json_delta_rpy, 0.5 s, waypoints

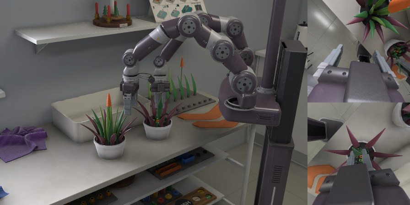R 441 -13 197, -7 21 -98, 94 34 1, 22. L 523 238 283, 0 0 -100, 0 -100 0, 94. Base. Camera 143 1649 922, 18 -90 -39, -98 -20 2

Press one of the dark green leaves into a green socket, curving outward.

{"right": {"position": {"x": -1.0, "y": 2.7, "z": -21.5}, "rotation": {"roll": -0.4, "pitch": -0.3, "yaw": 0.0}, "grip": 0.00}, "left": {"position": {"x": 0.2, "y": 0.0, "z": -0.1}, "rotation": {"roll": 0.1, "pitch": 0.0, "yaw": 0.0}}, "base": {"forward": 0.2, "left": 0.0, "turn_left": 0.0}}
